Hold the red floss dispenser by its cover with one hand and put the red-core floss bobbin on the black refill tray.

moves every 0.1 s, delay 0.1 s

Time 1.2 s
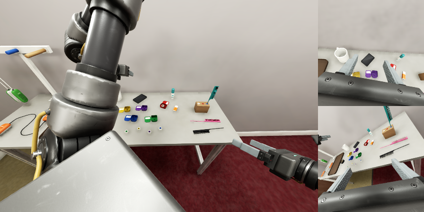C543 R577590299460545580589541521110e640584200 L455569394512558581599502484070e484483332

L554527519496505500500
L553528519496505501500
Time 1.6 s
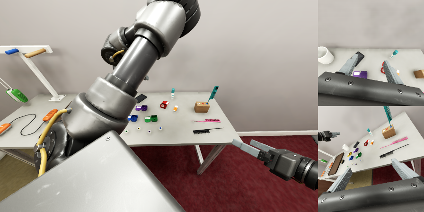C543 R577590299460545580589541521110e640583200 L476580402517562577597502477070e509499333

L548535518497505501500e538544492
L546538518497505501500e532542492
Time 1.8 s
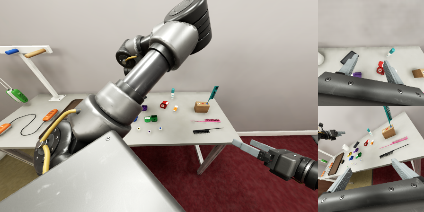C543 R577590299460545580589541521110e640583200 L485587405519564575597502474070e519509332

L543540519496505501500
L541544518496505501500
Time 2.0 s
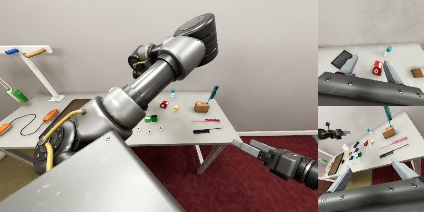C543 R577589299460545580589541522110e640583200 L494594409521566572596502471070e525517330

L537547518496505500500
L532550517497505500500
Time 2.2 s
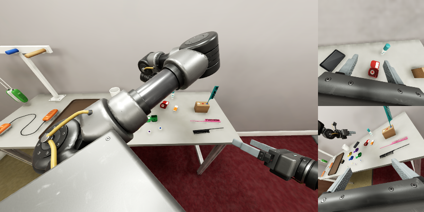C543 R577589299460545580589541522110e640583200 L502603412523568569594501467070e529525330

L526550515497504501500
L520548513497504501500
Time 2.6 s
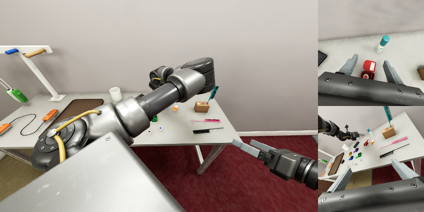C543 R577590299460545580588541522110e640583200 L512622418526572564592500462070e533541332

L505528507499502500500
L501520505499502500500
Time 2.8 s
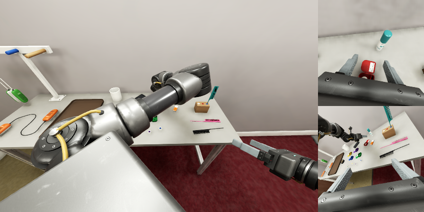C543 R577590299460545580588541522110e640584200 L514630419528573563592500460070e532546334

L500512502
L500505501
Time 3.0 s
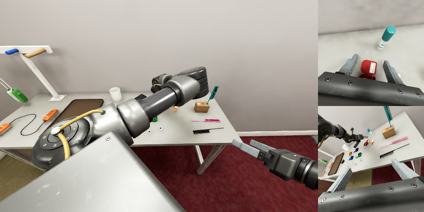C543 R577590299460545580588541522110e640584200 L515633420528573562591500459070e531550335

L500501500
hold
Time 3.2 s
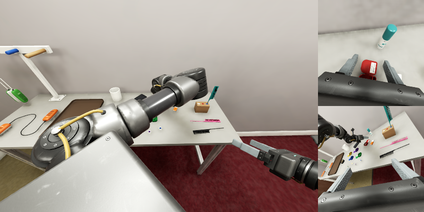C543 R577590299460545580588541522110e640584200 L515634420528573562591500459070e531551335

hold
L500508499500500500491
L500515497
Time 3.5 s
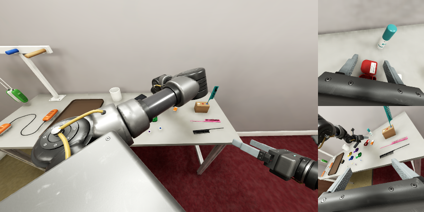C543 R577590299460545580588541522110e640584200 L515635420528573562591500459070e531551336

L501521497
L501518498500501501500
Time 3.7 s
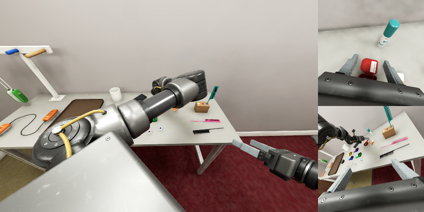C543 R577590299460545580588541522110e640584200 L515638420528573562591500459070e531553335

L500515498
L500509499
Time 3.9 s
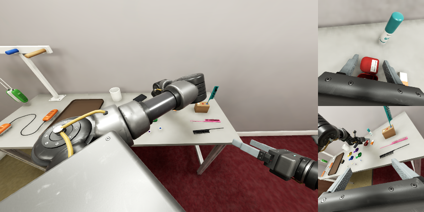C543 R577590299460545580588541522110e640584200 L515641419528573562591500458061e531556335

L500504500
hold
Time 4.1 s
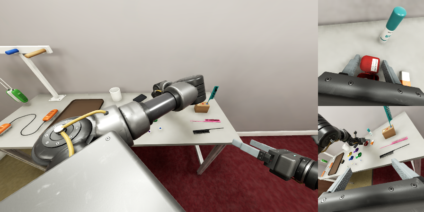C543 R577590299460545580588541522110e640584200 L515643419528573562591500458061e531557335

hold
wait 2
L500501500500500500496
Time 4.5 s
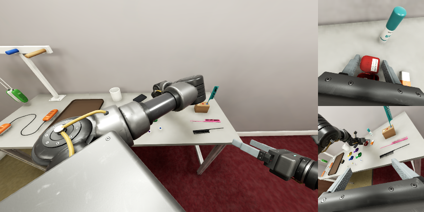C543 R577590299460545580588541522110e640584200 L515643419529573562591500458061e531558335

hold
L500501500500500500496
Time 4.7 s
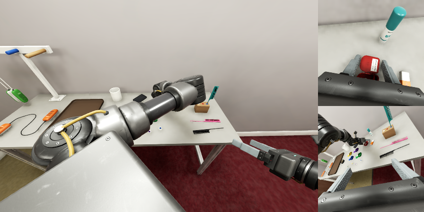C543 R577590299460545580588541522110e640584200 L515643419529573562591500458057e531558336

hold
L500501500500500500496
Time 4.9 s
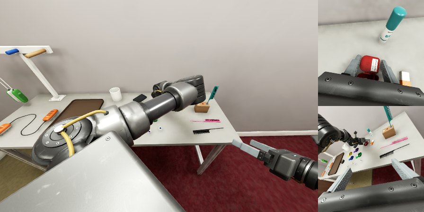C543 R577590299460545580588541522110e640584200 L515643419529573562591500458055e531558335

hold
L500501500500500500496
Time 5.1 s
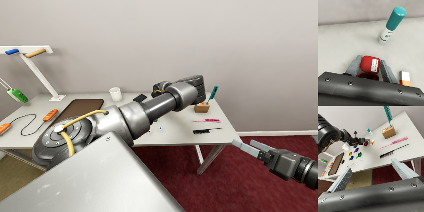C543 R577590299460545580588541522110e640584200 L515643419529573562591500458051e531558335

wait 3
R495502509500496498460 L502494495500506500500
R490504520501492496500 L505488489500513500500
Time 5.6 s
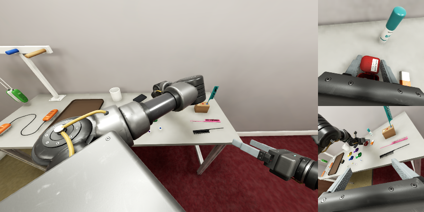C543 R577590299460545580588541522110e640584200 L515643419529573562591500458051e531558335

R483507533501487493500 L509483478500521500500e492489510
R479510541502485492500 L512484467499527500500e488489515
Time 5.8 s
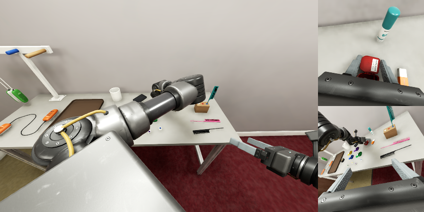C543 R575590302457545578588539526106e639584204 L516641417533573560587500451051e531557336

R476512545502482491500 L515486459499531500500e482483520
R476514545502482490500 L517489456499532499500e476477525
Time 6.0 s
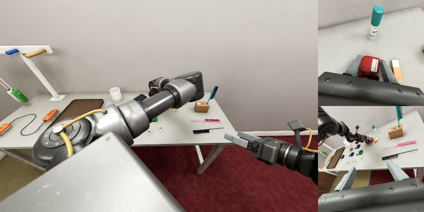C543 R571592310452547574587534535077e637584213 L518638411542573554578501438051e529554338

R476515544502482490500 L518492455500532499500e473473526
R476516543502482490500 L517495454499533499500e473474523
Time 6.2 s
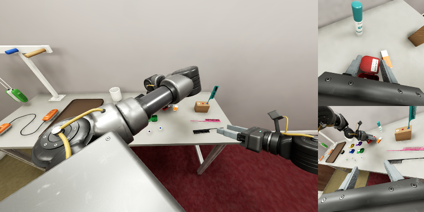C543 R567595319446549568584528547070e633584223 L521636403552574544564501423051e525550342

R476519542502482490500 L516497453499533499500e476479519
R476520542502482490500 L516498452499533499500e478481516
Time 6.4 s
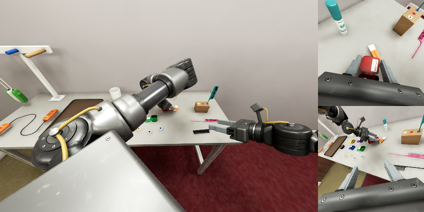C543 R562598327441552562579522557070e629582233 L524635394560573532547501412051e521546346

R475524540502482490500 L515500451500533499500e482483512
R475526538502482490500 L514503451499532499500e486488509
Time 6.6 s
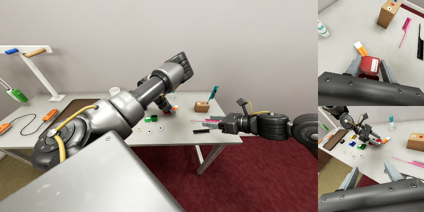C543 R557602335437555555573516567070e623579242 L527635385565573519527501404051e517542349

R475530535502482490500 L513506452499532500500e488490507
R476533532502483490500 L513508454499532500500e490493506
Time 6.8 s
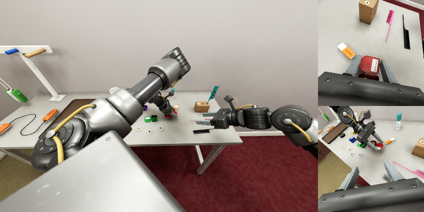C543 R552607343435559548565511575070e617576252 L530635376568573505507501400051e514540351

R478535526502484491500 L510511460500529500500e494498504
R481533519502486492500 L507513469500524500500e497503503
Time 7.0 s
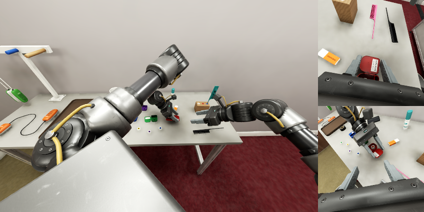C543 R548613349433562540556506583070e608572261 L532637367568573490486500401051e512538352

R486527511501490494500 L504513480500517500500e498508503
R491519506501493495500 L502511489500512500500e498508503
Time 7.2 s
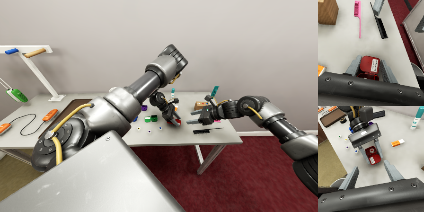C543 R544619353432565534547503588070e598569267 L534639361565573479469500405051e512539352

R496510502 L500507495e499507502
L500503498500503500500
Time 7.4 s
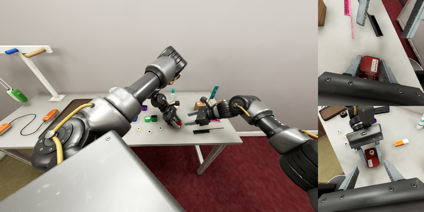C543 R542624354433567531542501591070e593568271 L534642358563573474461500408051e511540353

hold
hold
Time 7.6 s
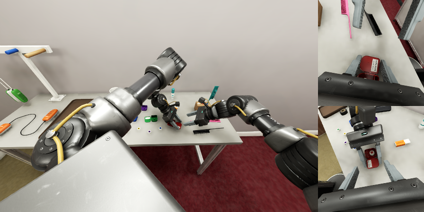C543 R541625355433568530541500591070e592568271 L534642358563573472459500409051e511541353

hold
L501501500500500500513
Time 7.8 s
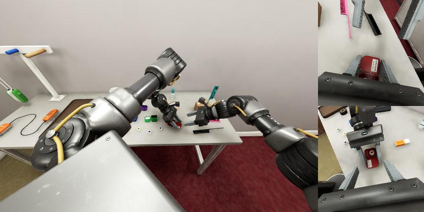C543 R541625355433568530541500591070e592568271 L534643358562573472459500409051e511541353

hold
hold
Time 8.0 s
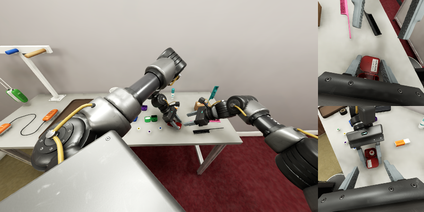C543 R541625355433568530541500591070e592568271 L534643358562573472459500409052e511541353

hold
R500500500 L500498499
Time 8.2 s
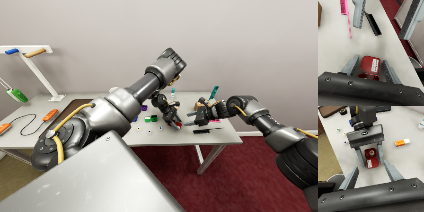C543 R541625355433568530541500591070e592568271 L534643358562573472459500409064e511541353

L500493499
L501487500
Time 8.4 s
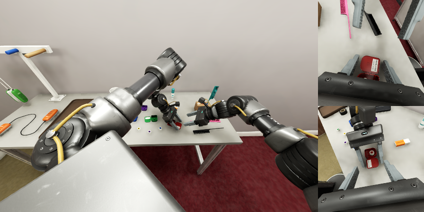C543 R541625355433568530542500591070e592568271 L534642358562573472459500409064e511541353

L501482500
L500484499
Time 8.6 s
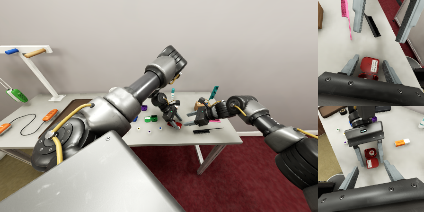C543 R541625355433568530541500591070e592568271 L535639358562573472459500409064e511539353

hold
L499497500
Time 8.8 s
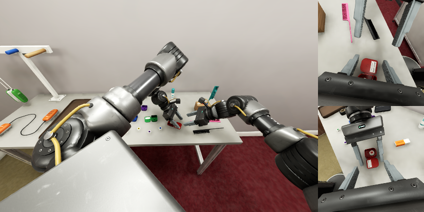C543 R541625355433568530541500591070e592568271 L535636358562573472459500409064e511536352

L500500501
hold
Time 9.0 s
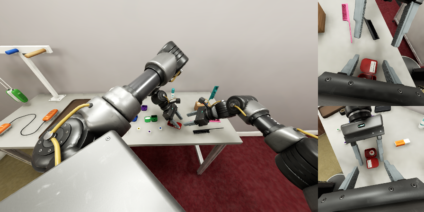C543 R541625355433568530541500591070e592568271 L534636358562573472459500409064e511536352

R500500499500500500492 L499499500500498500496
L495496503500488501500
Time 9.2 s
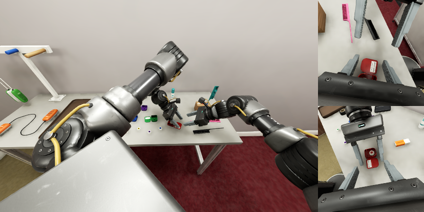C543 R541625355433568530541500591070e592568271 L535636358562573472459500409064e511536352

R499501500 L489493508500477501500
R491509504 L484493511500469502496
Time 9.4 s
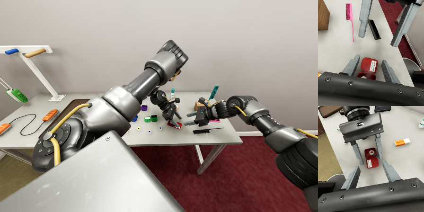C543 R541625355433568530542500591062e592568271 L533635359564573478467500405060e511535351

R482519508 L481496512500467502500
R476529511 L481500512500468502496
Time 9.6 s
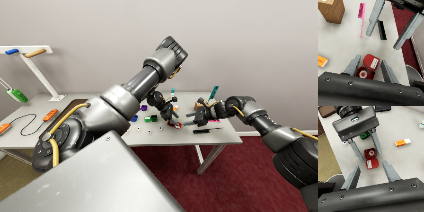C543 R539627356433568530541500591062e590568272 L530634361567574492489500401056e510532352

R476532511 L481504512500469501500
R481532509e469512508 L486508509500473501496e500503501
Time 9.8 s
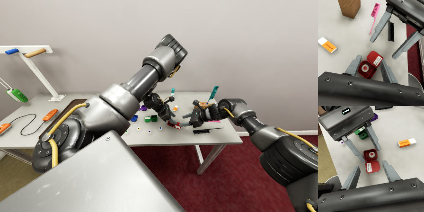C543 R535633358433568530541500591062e584570274 L526634363566575506510500400052e510531351

R488528506e479510504 L491510506500478501500
R495520502e490508501 L496507503501487501496
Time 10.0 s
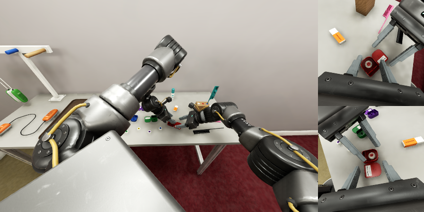C543 R531639359433568530541500591062e577573276 L524636365564575518527499404048e510531352

R499512500e497506499
Re500502500 L500500500500499500496
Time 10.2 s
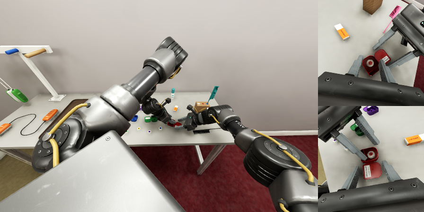C543 R530642360433568530541500591062e575575276 L523637366562575523535500406044e510532351

hold
L500500500500500500496
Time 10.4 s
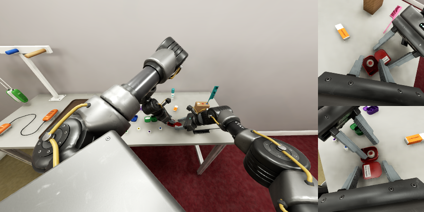C543 R530643360433568530541500591062e575575276 L523637366562575523535500406040e511533352

hold
L501500499500500500496
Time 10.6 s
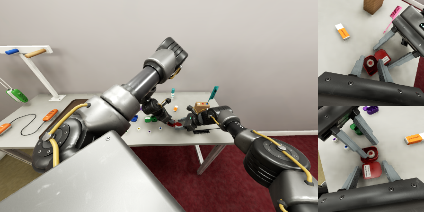C543 R530643360433568530541500591062e575575276 L523637366562575523535500406036e511533352

hold
L500500500500500500496
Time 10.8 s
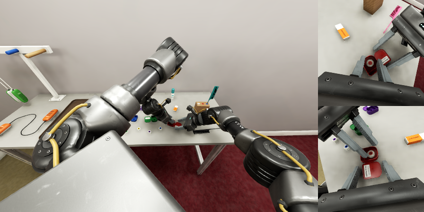C543 R530643360433568530541500591062e575575276 L523637366562575523535500406032e511533352

hold
R500501500500500500496 L500500500500500500497
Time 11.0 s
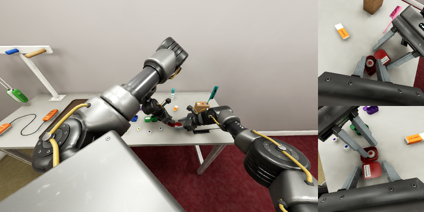C543 R530643360433568530541500591062e575575276 L523637366562575523535500406028e511533351

hold
hold
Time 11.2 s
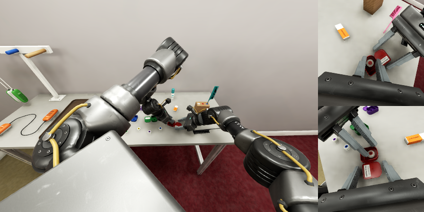C543 R530643360433568530541500591059e575575276 L523637366562575523535500406025e511533352

R500501500500500499496
hold
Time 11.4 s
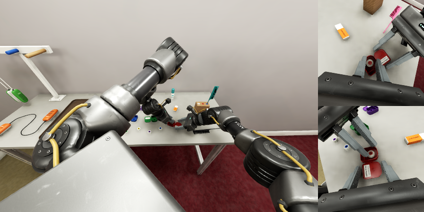C543 R530643360433568530541500591056e575575276 L523637366562575523535500406025e511533352

R500501500500500500496
hold
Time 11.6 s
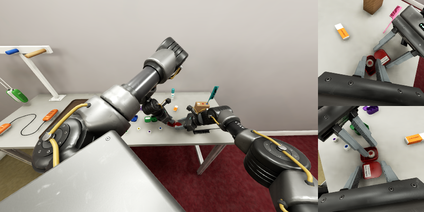C543 R530643360433568530541500591052e575575276 L523637366562575523535500406025e511533352

R500501501500500500496
hold
